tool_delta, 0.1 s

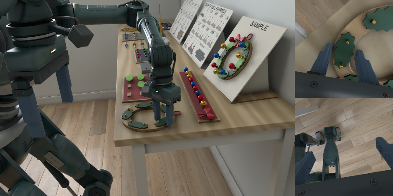R -178 208 404, 0 100 0, -11 0 -99, 110. L 23 429 729, 0 100 0, -71 0 71, 42. Base. Camera 1253, -3 43 90, 100 7 0

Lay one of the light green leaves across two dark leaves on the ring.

R500500500 L499501482500500499506 B500500500
